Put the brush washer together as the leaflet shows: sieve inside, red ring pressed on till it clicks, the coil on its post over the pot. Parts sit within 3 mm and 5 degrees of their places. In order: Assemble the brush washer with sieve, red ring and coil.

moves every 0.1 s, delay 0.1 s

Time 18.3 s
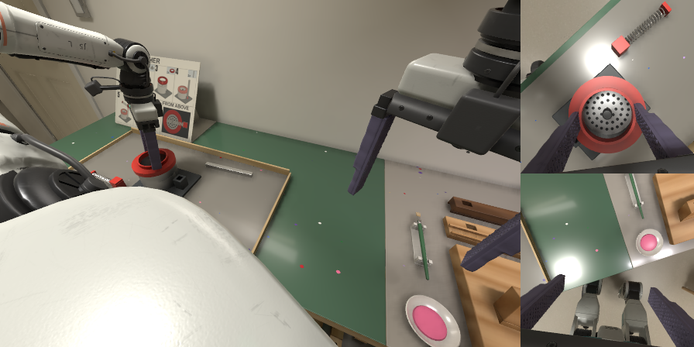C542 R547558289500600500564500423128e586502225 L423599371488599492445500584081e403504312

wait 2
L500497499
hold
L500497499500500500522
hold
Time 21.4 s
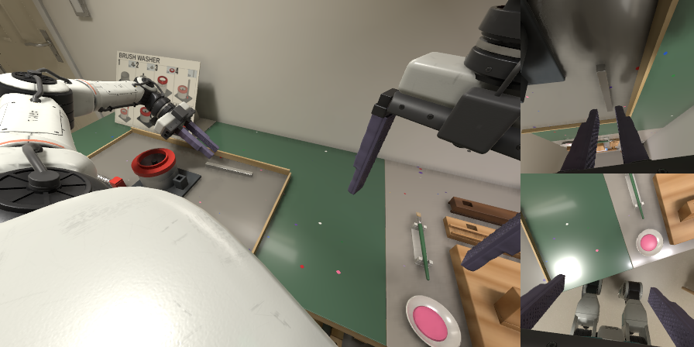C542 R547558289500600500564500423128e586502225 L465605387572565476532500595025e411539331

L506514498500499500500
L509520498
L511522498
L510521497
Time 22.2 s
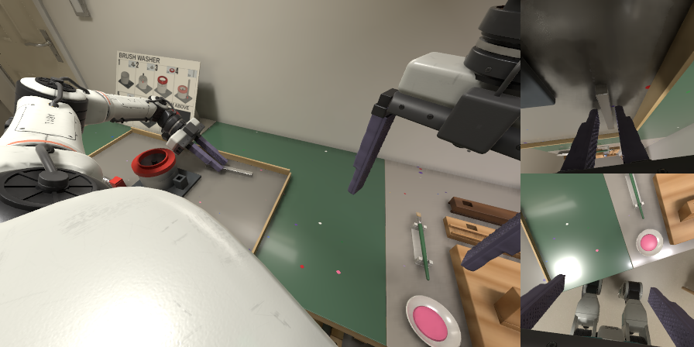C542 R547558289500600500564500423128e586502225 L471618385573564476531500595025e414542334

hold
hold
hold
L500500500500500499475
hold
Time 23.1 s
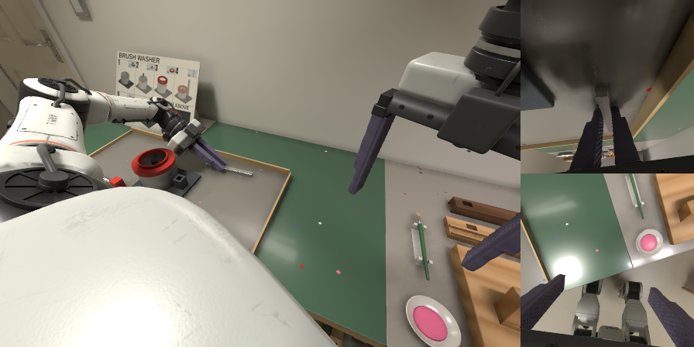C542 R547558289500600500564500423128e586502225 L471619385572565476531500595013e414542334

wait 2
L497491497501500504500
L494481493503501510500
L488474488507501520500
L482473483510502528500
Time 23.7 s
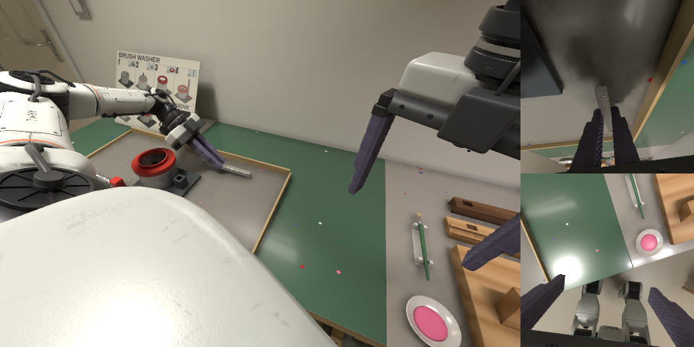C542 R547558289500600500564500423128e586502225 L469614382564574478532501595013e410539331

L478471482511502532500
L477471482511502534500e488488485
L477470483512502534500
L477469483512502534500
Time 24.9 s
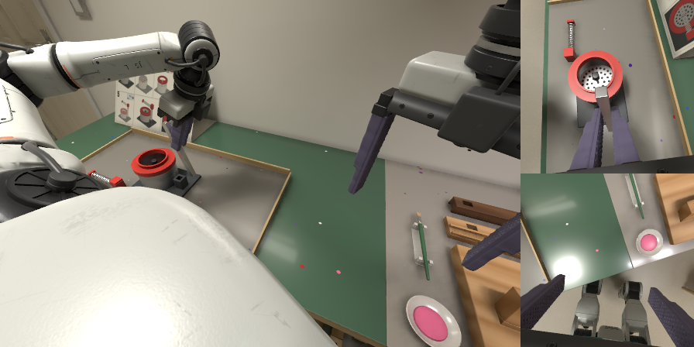C542 R547558289500600500564500423128e586502225 L447583365457588518537500593013e406529326

L493494494504500511500e508479503
L492498493505501513500e510480504
L494501494504501511500e511485505
L497501497e506491502
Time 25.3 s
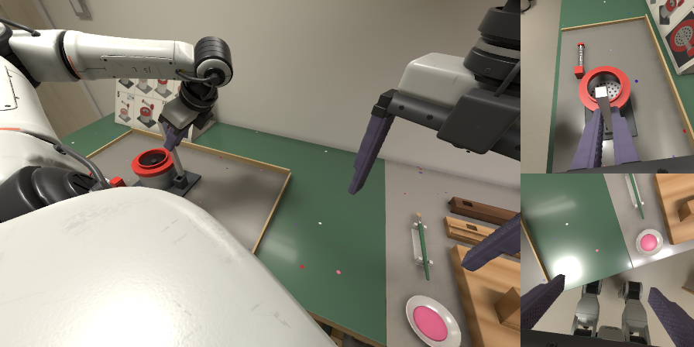C542 R547558289500600500564500423128e586502225 L443581363442578524538500592013e410521327

L499501499500500501500
hold
hold
hold
L499503500e502497500
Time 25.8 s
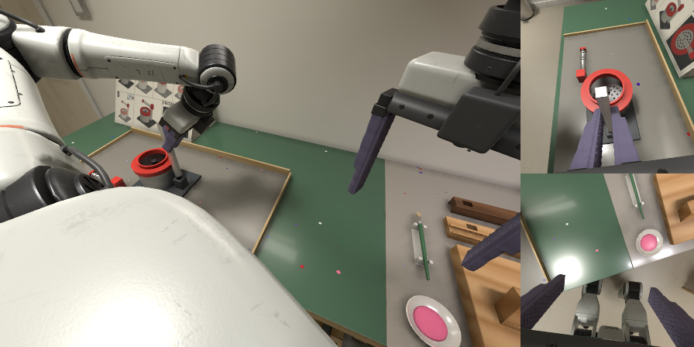C542 R547558289500600500564500423128e586502225 L443581362440576525538500592013e411519328

L498507501501500500500e502494499
L499509501e504494500
L500510500e505495501
L500512500500500500500e505493501
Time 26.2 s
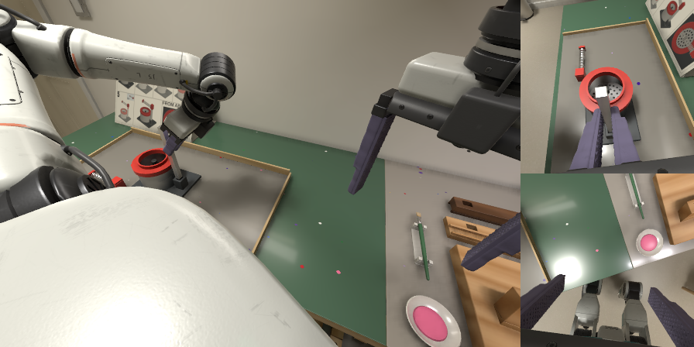C542 R547558289500600500564500423128e586502225 L443585362440576525538500592013e412517328

L500515500e507491502
L500516500e508491502
L500515500e508491502
L500512500e508493502
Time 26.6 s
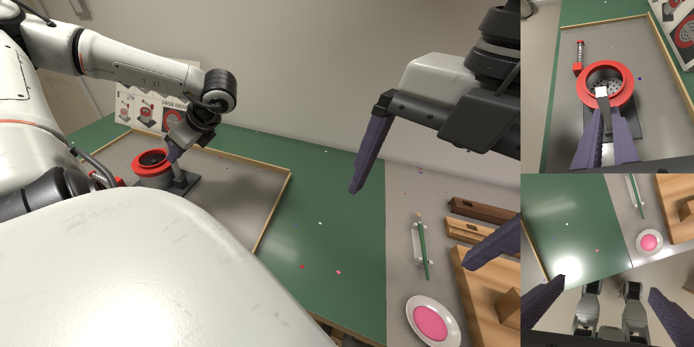C542 R548558289500600500564500423128e586502225 L442591362440576525538500592013e414514329

L500508500e506495502
Le503497501
hold
hold
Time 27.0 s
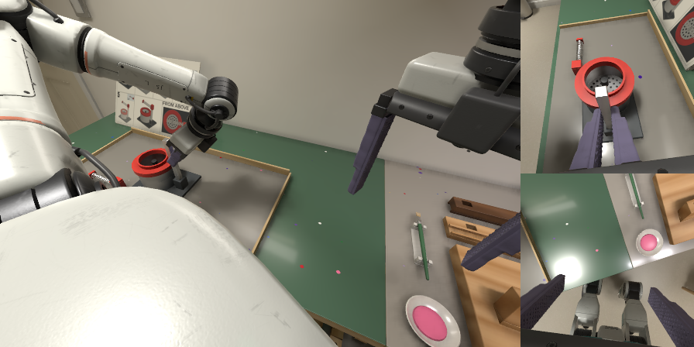C542 R547558289500600500564500423128e586502226 L442593363439575526538499592013e417511330

L500504500
L500504500500500499531
hold
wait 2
L500500500500500500500
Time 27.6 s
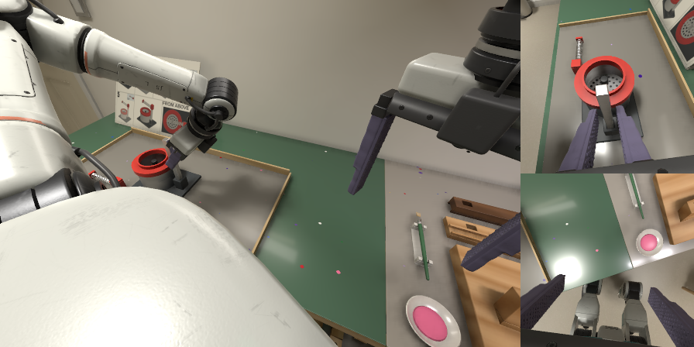C542 R547558289500600500564500423128e586502225 L442594362440576525538499592038e417512330

hold
hold
hold
L506490498500500500512e506490499
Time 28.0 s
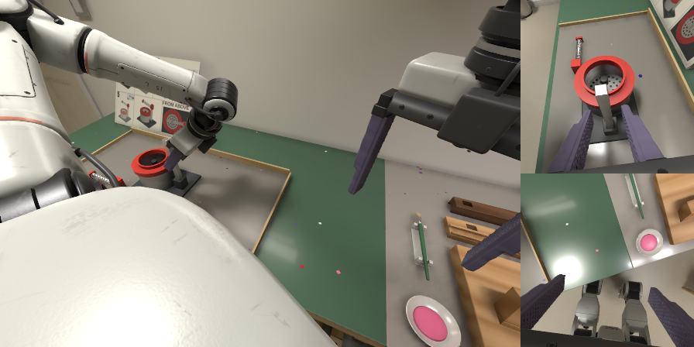C542 R547558289500600500564500423128e586502225 L442594362440576525538499592044e417512330

L511477495e512474495
L513462494e516459487
L510452495499500499500e514450475
L494454498498500495500e493460461
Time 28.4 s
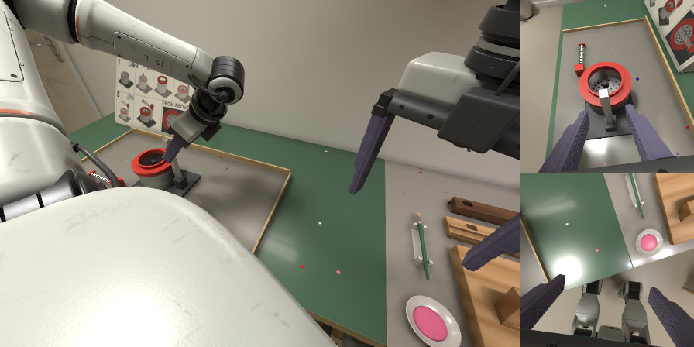C542 R547558289500600500564500423128e586502225 L447582360440576526538500592056e421501327

L477462501496500491500e468481454
L464479502495500488500
L458496503494501486500
L453507503493501485500
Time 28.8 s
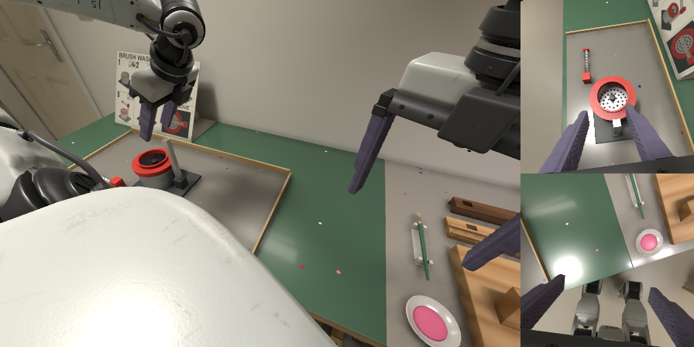C542 R547558289500600500564500423128e586502225 L436569361452585521539499592056e411491308

L449511503492501484500
L446512503492501483500
L445513504492501483500
L447517503492501483500
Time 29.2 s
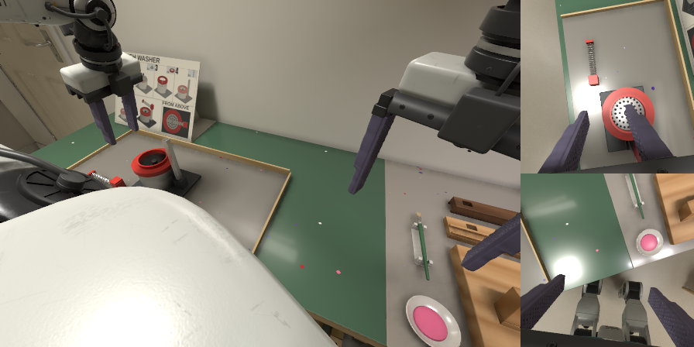C542 R547558289500600500564500423128e586502225 L413574362477597511540499592056e395500290

L452527503493501485500
L462538502494501489500
L477549502496501494500
L489550501498501497500
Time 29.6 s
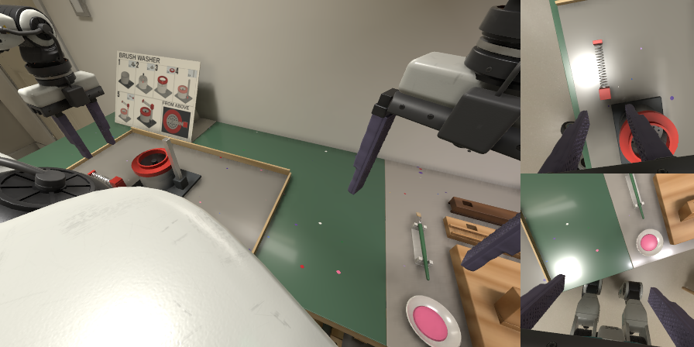C542 R547558289500600500564500423128e586502225 L395587363499600501541500591056e389510287

L496539500
L499524500
L500511500
hold
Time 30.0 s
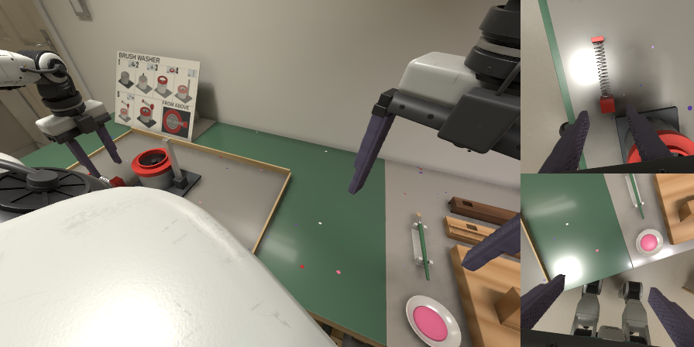C542 R547558289500600500564500423128e586502225 L393602363501600500542500591056e388516290

hold
hold
L500508500
L501517500
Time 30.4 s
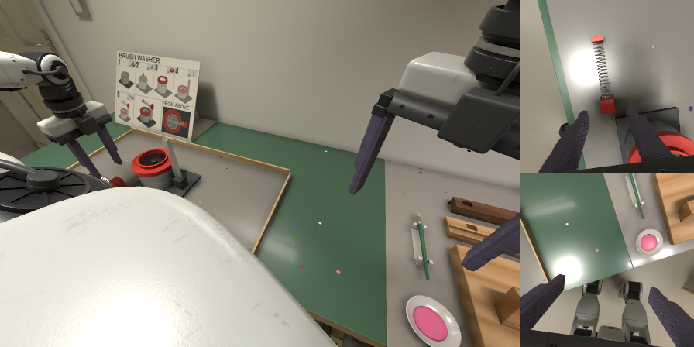C542 R547558289500600500564500423128e586502225 L393603363500600500542500591056e388516291

L501523500
L500525500
L500522500e499509504
L500518500e499508503
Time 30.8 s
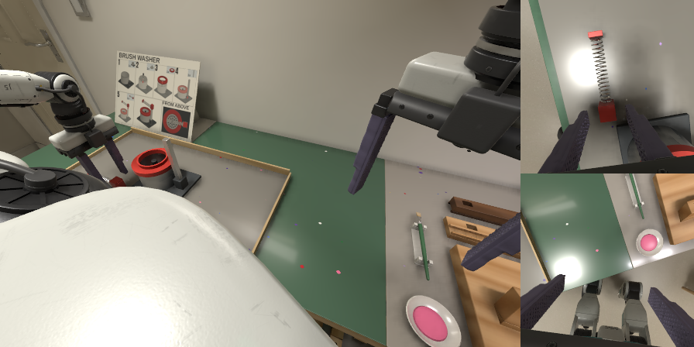C542 R547558289500600500564500423128e586502225 L393613363500600500542500591056e388518293

L500513500
L500508500
hold
hold
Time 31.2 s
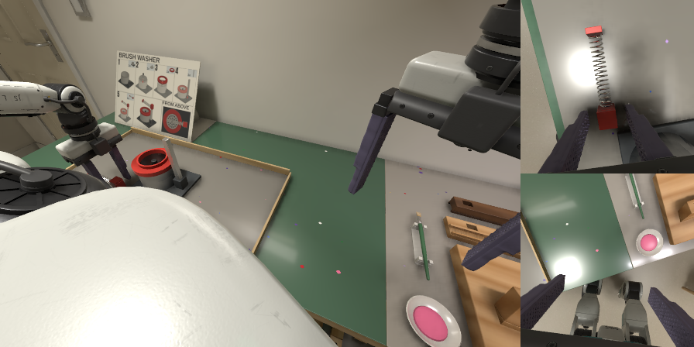C542 R547558289500600500564500423128e586502225 L393618363500600500542500591056e388521294

hold
L500500500500500501460
L500500500500500501460
L500500500500500500460
L500500500500500500460
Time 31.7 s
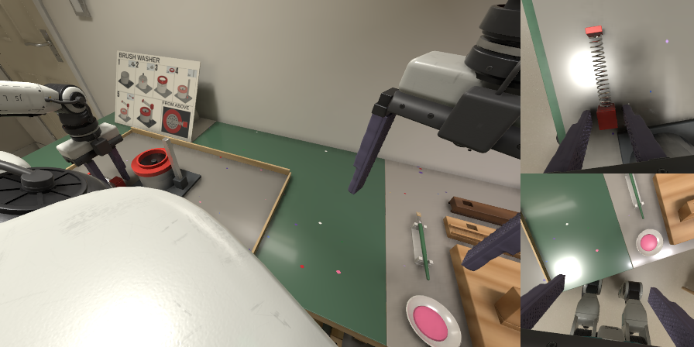C542 R547558289500600500564500423128e586502225 L393618363499600500542500591037e388520294

L500500500500500500474
hold
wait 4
L500488500
L501474500
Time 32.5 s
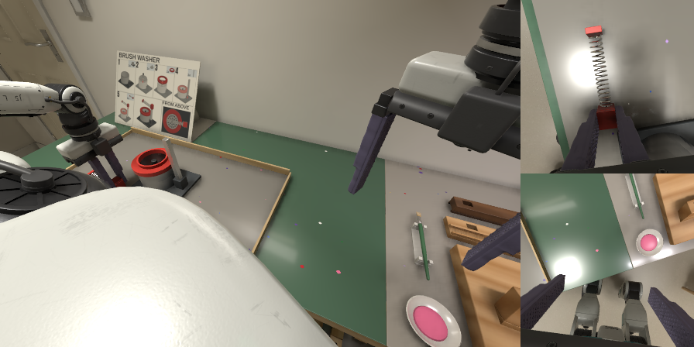C542 R547558289500600500564500423128e586502225 L393617363500600500542500591025e388520294

L505458500
L512448500500499500500
L524447499e502486492
L535451499
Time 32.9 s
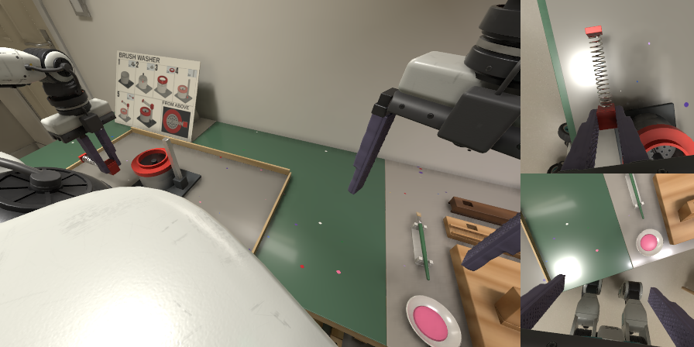C542 R547558289500600500564500423128e586502225 L397598363499600500541500591025e389515291

L543457499499499499500
L548463499
L551465499500499499500
L551466499
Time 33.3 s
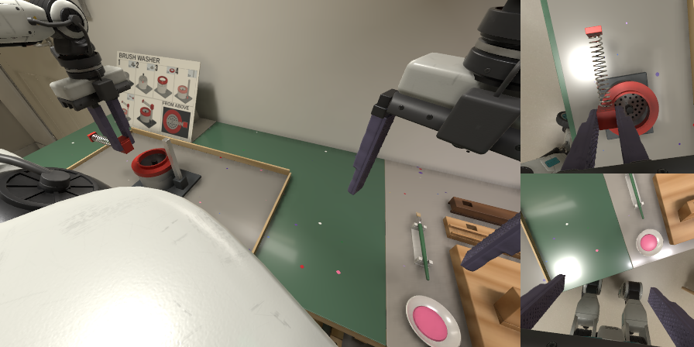C542 R547558289500600500564500423128e586502225 L416580363499600500540500591025e391509291

L551468499499499499500
L549473499499499499500
L538488500
L524501500500499499500
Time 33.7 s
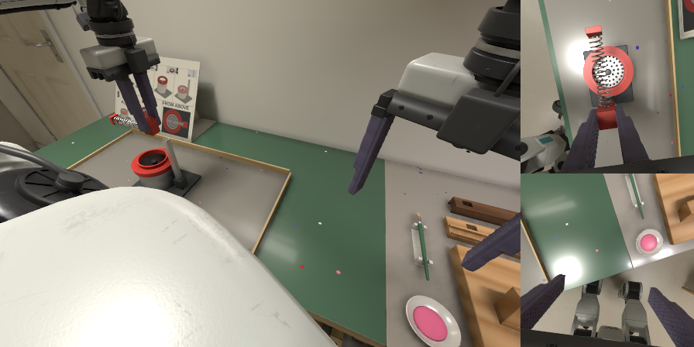C542 R547558289500600500564500423128e586502225 L438567362499600500539500592025e395505299

L511505500
L503502500
hold
hold
hold
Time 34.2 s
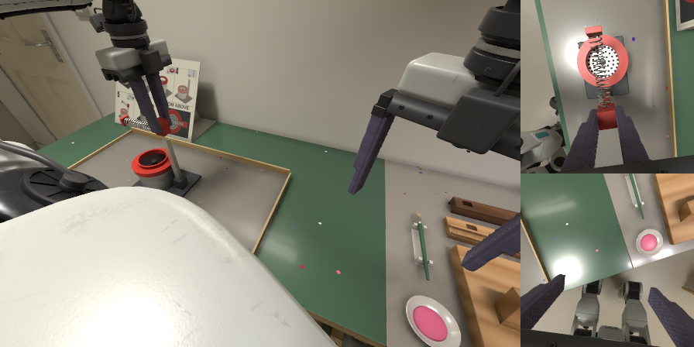C542 R547558289500600500564500423128e586502225 L442568362500600500538500592025e397506303

hold
L500506500500501501500
L500512500
L500512500
L500510500
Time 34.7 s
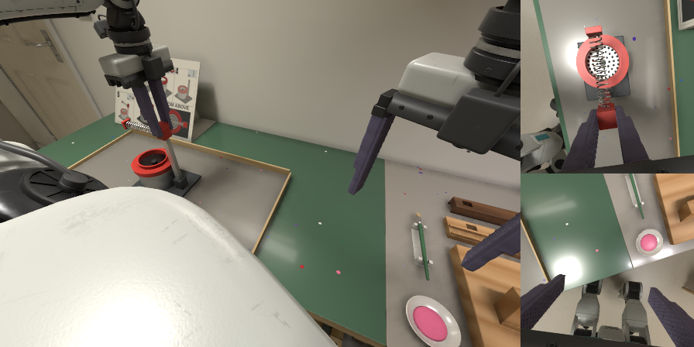C542 R547558289500600500564500423128e586502225 L442571362499600500539501592025e397506303

L500512500
L500514500
L500514500
L500513500
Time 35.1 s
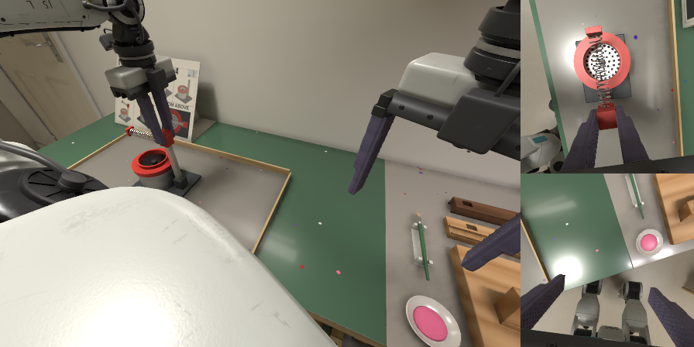C542 R547558289500600500564500423128e586502225 L442577362500600500539501592025e397507303

L500510500
L500506500
hold
L499503500500501500500
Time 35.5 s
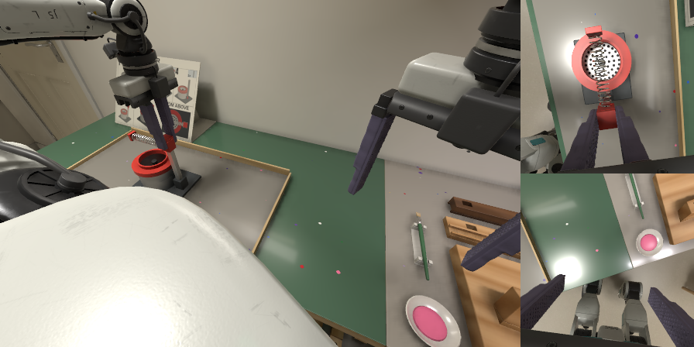C542 R547558289500600500564500423128e586502225 L442580363500600500539500592025e396508304

hold
hold
L500503500500500500531
hold
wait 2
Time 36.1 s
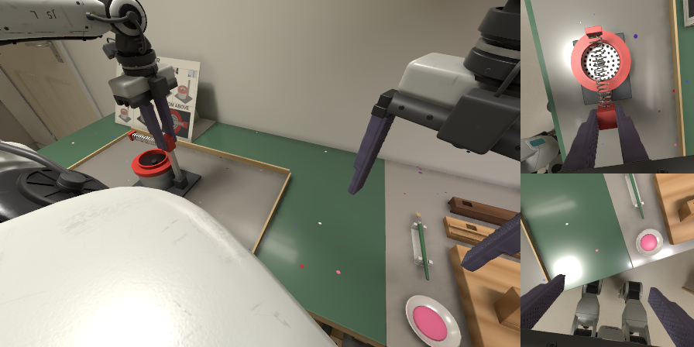C542 R547558289500600500564500423128e586502225 L442580363500600501540500592025e396508303

hold
hold
L500498500
L500489500
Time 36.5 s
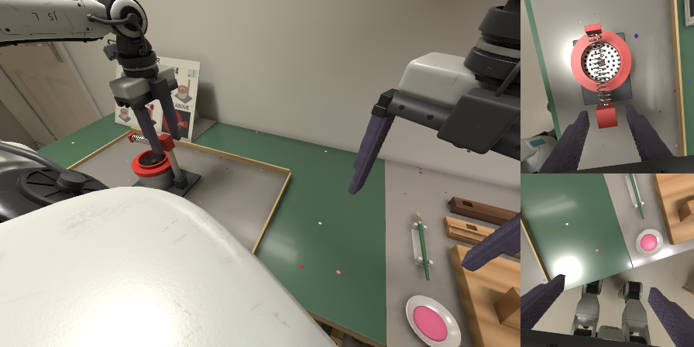C542 R547558289500600500564500423128e586502225 L442581363500600500540500592056e396508303

L499479499
L496470496
L491465492
L485465488
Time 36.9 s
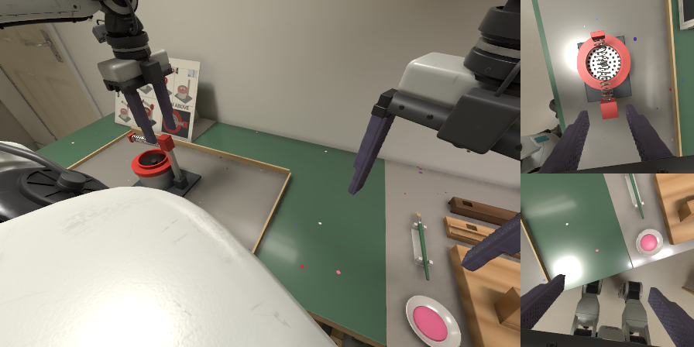C542 R547558289500600500564500423128e586502225 L441571361500600500540500592056e396506301

L481468485
L483475486
L487483489
L493491494
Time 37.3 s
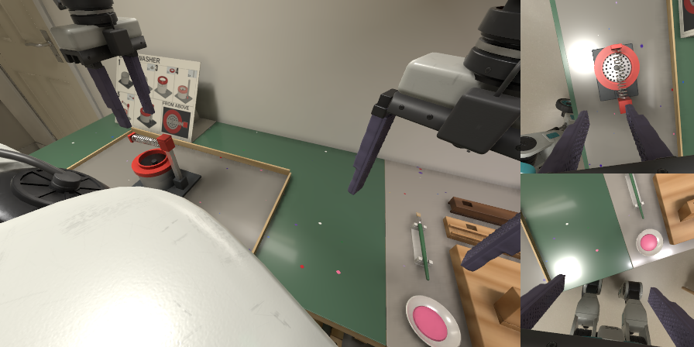C542 R547558289500600500564500423128e586502225 L434558356500600501540499592056e394503293

hold
hold
hold
hold
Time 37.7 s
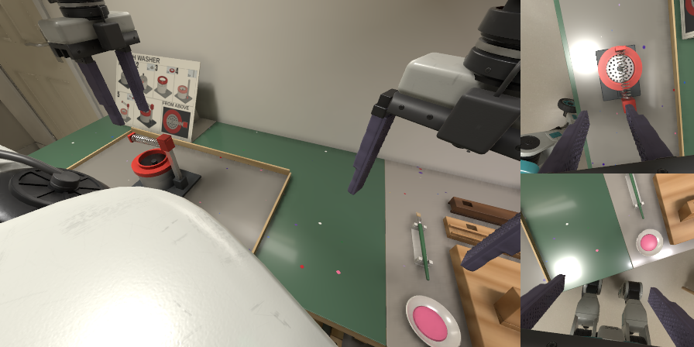C542 R547558289500600500564500423128e586502225 L432556354500600500540500592056e394503291

hold
hold
hold
hold
